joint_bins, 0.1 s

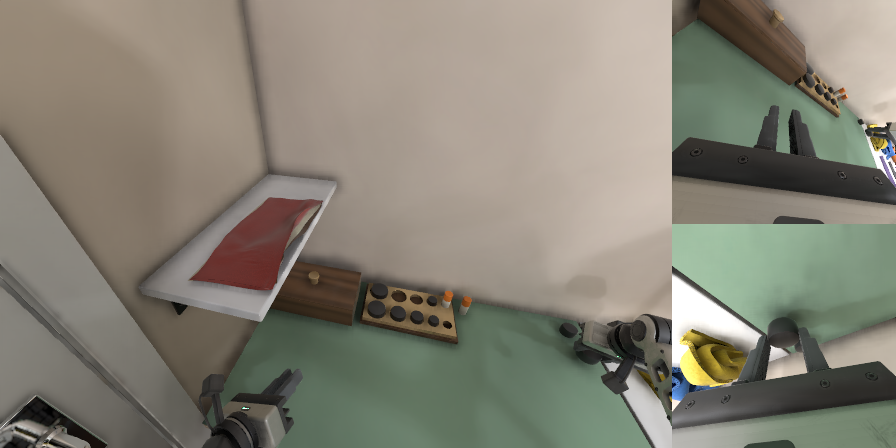R joints 10 32 20 71 22 -65 7, 446 -580 49, 39 -26 -88, 55 83 0, 38. L joints -29 3 -11 116 40 -25 -15, 371 86 92, 81 -45 -37, -24 -84 49, 15. Torso joints 484. Base. Head 0 34. Camera 128 0 615, 83 0 -56, 0 -100 0

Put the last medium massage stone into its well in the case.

128 128 126 138 129 120 128 78 128 128 128 128 128 128 128 34 128 128 128 128 128 128
